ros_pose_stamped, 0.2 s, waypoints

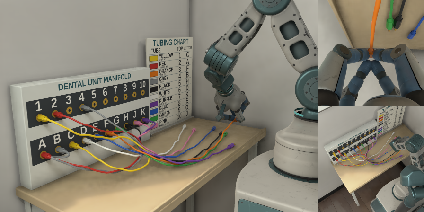R 376 -358 908, 3 -70 -71, 74 -46 49, 8, tips 0 -16 157, 17 0 157, 0 10 153, -10 0 153. Camera -70 745 1212, 58 -79 -23, -81 -59 -1
pose: {position: {x: 0.3760, y: -0.3581, z: 0.9079}, orientation: {x: 0.844, y: 0.377, z: -0.141, w: 0.354}}
gripper: {position: 0.0078}
thumb: {thumb_x: 0.0000, thumb_y: -0.0165, thumb_z: 0.1568}
index: {index_x: 0.0168, index_y: 0.0000, index_z: 0.1568}
middle: {middle_x: 0.0000, middle_y: 0.0103, middle_z: 0.1532}
ring: {ring_x: -0.0096, ring_y: 0.0000, ring_z: 0.1532}

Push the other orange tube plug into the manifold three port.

pose: {position: {x: 0.3806, y: -0.3257, z: 0.9546}, orientation: {x: 0.845, y: 0.372, z: -0.139, w: 0.358}}
gripper: {position: 0.0000}
thumb: {thumb_x: 0.0000, thumb_y: -0.0015, thumb_z: 0.1483}
index: {index_x: -0.0068, index_y: 0.0000, index_z: 0.1428}
middle: {middle_x: 0.0000, middle_y: -0.0042, middle_z: 0.1442}
ring: {ring_x: 0.0049, ring_y: 0.0000, ring_z: 0.1442}
